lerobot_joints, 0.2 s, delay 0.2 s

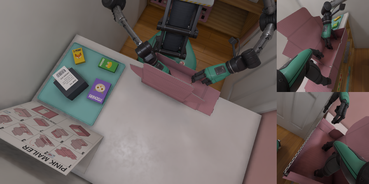R joints 46 32 -53 95 66 -64 -29, 482 -29 817, 2 0 -100, 30 95 0, 80, tips 15 -1 125, 24 95 126, 6 94 125, -10 40 66, -21 39 60. L joints 22 46 -16 111 76 -69 -29, 464 170 890, 2 -17 -99, -54 83 -15, 80, tips 14 1 125, 23 -94 125, 6 -95 125, -10 -40 66, -21 -39 59. Torso joints 258. Base. Camera 852 -42 1696, -27 -8 -96, -27 96 -1
{"right_j1.pos": 46.0, "right_j2.pos": 31.6, "right_j3.pos": -52.5, "right_j4.pos": 95.1, "right_j5.pos": 65.9, "right_j6.pos": -63.7, "right_j7.pos": -29.3, "right_grip.pos": 84, "right_thumb_x.pos": 15.4, "right_thumb_y.pos": -0.8, "right_thumb_z.pos": 124.7, "right_index_x.pos": 23.5, "right_index_y.pos": 94.5, "right_index_z.pos": 125.6, "right_middle_x.pos": 6.5, "right_middle_y.pos": 94.2, "right_middle_z.pos": 125.1, "right_ring_x.pos": -9.9, "right_ring_y.pos": 39.6, "right_ring_z.pos": 65.7, "right_little_x.pos": -21.2, "right_little_y.pos": 39.3, "right_little_z.pos": 60.0, "left_j1.pos": 22.2, "left_j2.pos": 45.7, "left_j3.pos": -16.5, "left_j4.pos": 110.7, "left_j5.pos": 76.4, "left_j6.pos": -69.4, "left_j7.pos": -29.1, "left_grip.pos": 83, "left_thumb_x.pos": 14.1, "left_thumb_y.pos": 0.6, "left_thumb_z.pos": 124.6, "left_index_x.pos": 23.5, "left_index_y.pos": -93.9, "left_index_z.pos": 125.5, "left_middle_x.pos": 6.2, "left_middle_y.pos": -94.8, "left_middle_z.pos": 125.5, "left_ring_x.pos": -9.5, "left_ring_y.pos": -40.5, "left_ring_z.pos": 66.3, "left_little_x.pos": -21.0, "left_little_y.pos": -38.8, "left_little_z.pos": 59.4, "t1.pos": 258.0, "forward.pos": 0.0, "left.pos": 0.0, "turn_left.pos": 0.0}

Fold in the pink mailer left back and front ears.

{"right_j1.pos": 46.7, "right_j2.pos": 30.5, "right_j3.pos": -53.8, "right_j4.pos": 92.6, "right_j5.pos": 65.0, "right_j6.pos": -65.1, "right_j7.pos": -29.0, "right_grip.pos": 88, "right_thumb_x.pos": 15.6, "right_thumb_y.pos": -0.9, "right_thumb_z.pos": 124.7, "right_index_x.pos": 23.5, "right_index_y.pos": 94.7, "right_index_z.pos": 125.6, "right_middle_x.pos": 5.2, "right_middle_y.pos": 101.7, "right_middle_z.pos": 127.2, "right_ring_x.pos": -10.0, "right_ring_y.pos": 38.9, "right_ring_z.pos": 65.6, "right_little_x.pos": -21.4, "right_little_y.pos": 39.0, "right_little_z.pos": 59.6, "left_j1.pos": 25.0, "left_j2.pos": 42.4, "left_j3.pos": -20.1, "left_j4.pos": 101.5, "left_j5.pos": 77.1, "left_j6.pos": -69.5, "left_j7.pos": -37.1, "left_grip.pos": 84, "left_thumb_x.pos": 14.5, "left_thumb_y.pos": 1.2, "left_thumb_z.pos": 124.5, "left_index_x.pos": 23.2, "left_index_y.pos": -94.2, "left_index_z.pos": 125.5, "left_middle_x.pos": 6.2, "left_middle_y.pos": -94.3, "left_middle_z.pos": 125.5, "left_ring_x.pos": -9.2, "left_ring_y.pos": -40.6, "left_ring_z.pos": 66.4, "left_little_x.pos": -21.6, "left_little_y.pos": -38.7, "left_little_z.pos": 59.4, "t1.pos": 257.3, "forward.pos": -0.1, "left.pos": 0.0, "turn_left.pos": 0.0}
